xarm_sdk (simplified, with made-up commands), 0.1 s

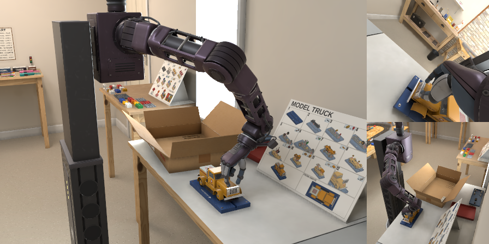R 283 -383 84, 0 0 -100, -100 0 0, 11, tips 11 23 104, 12 57 105, 5 36 63, -8 34 56, -18 33 50. Base. Camera -269 -1260 575, 39 88 -28, 91 -41 -1
arm.set_servo_cartesian([283.4, -383.3, 83.7, -180.0, -0.2, -89.8])
arm.set_gripper_position(116)
arm.move_thumb(11.0, 23.0, 103.8)
arm.move_index(12.3, 56.8, 105.5)
arm.move_middle(5.3, 36.4, 62.8)
arm.move_ring(-8.3, 33.9, 55.6)
arm.move_little(-18.0, 33.0, 50.4)
base.move(0.0, 0.0, 0.0)

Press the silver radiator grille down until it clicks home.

arm.set_servo_cartesian([283.4, -382.8, 85.3, -180.0, -0.2, -89.8])
arm.set_gripper_position(115)
arm.move_thumb(12.6, 23.1, 104.7)
arm.move_index(12.4, 55.5, 105.5)
arm.move_middle(5.2, 36.4, 63.1)
arm.move_ring(-8.5, 33.9, 56.2)
arm.move_little(-17.7, 33.1, 50.7)
